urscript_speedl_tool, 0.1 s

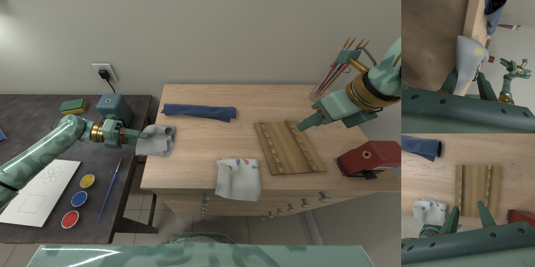R 284 301 242, -10 97 24, 94 1 34, 40. L -200 446 287, 95 31 0, 31 -95 -1, 42. Base. Head 0 55. Camera 1281, 0 82 57, 100 0 0

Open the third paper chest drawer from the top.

speedl(in_tool([0.000, 0.000, 0.000, 0.00, 0.00, 0.00]), a=5) # right
rq_move(161) # right
speedl(in_tool([0.000, 0.000, 0.000, 0.00, 0.00, 0.00]), a=5) # left
rq_move(171) # left
set_base([0.000, 0.000, 0.00])
set_head([0.00, 0.00])
